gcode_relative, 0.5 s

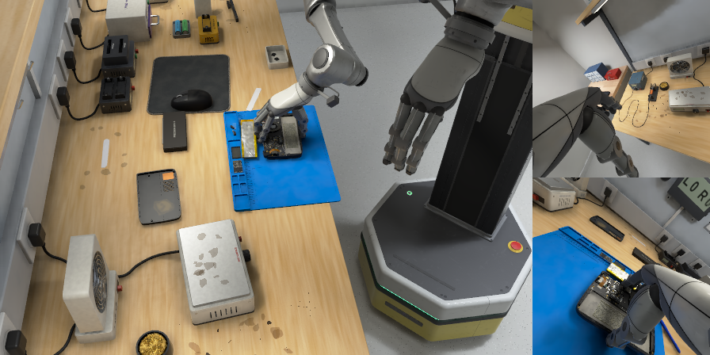R 424 -390 20, 0 0 -100, 67 -75 0, 92, tips 11 3 134, 25 111 135, 7 111 136, -12 111 131. L 669 25 433, 0 0 -100, -100 0 0, 104, tips 9 10 133, 25 -112 135, 6 -113 135, -11 -113 131. Camera 1283 232 1001, -53 -42 -73, -61 79 -1

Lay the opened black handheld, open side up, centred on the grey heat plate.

T1 G91 G1 X13.1 Y4.0 Z45.9 A0.0 B0.0 C0.0 S76.2
T1 M100 (thumb) 0.3 4.9 -1.6
T1 M100 (index) 0.1 -3.8 -0.6
T1 M100 (middle) 0.0 -1.4 -0.7
T1 M100 (ring) 0.0 -0.7 0.3
